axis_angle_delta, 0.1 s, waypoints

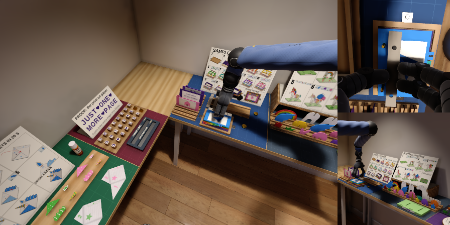R 808 -247 850, 0 0 -100, -95 33 0, 12, tips 0 -19 159, 15 15 160, -15 15 160. Base. Camera 136 1 1588, 66 6 -75, 9 -100 0

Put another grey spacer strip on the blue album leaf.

position: 1.2 -0.4 -0.2; rotation: -0.04 0.27 -0.96 0.4; gripper: 0.6; thumb: 0.0 0.2 -0.1; index: 0.0 -0.2 -0.1; middle: 0.0 -0.2 -0.1
base: 0.0 0.0 0.0
